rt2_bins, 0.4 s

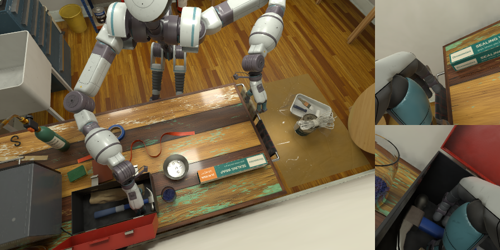R 941 2 28, 3 1 -100, 94 34 3, 40, tips 21 28 153, 30 88 155, 6 88 155. L 395 566 222, 0 0 -100, -79 -61 0, 56, tips 21 -20 153, 30 -96 155, 6 -96 154. Base. Camera 1029 258 1192, -44 -4 -90, -10 100 0

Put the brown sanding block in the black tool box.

0 127 126 145 128 128 128 169 128 128 128 128 129 128 128 128 128 128 128 128 128 128 128 135 128 128 128 128 128 128 128 128 128 128 128 128
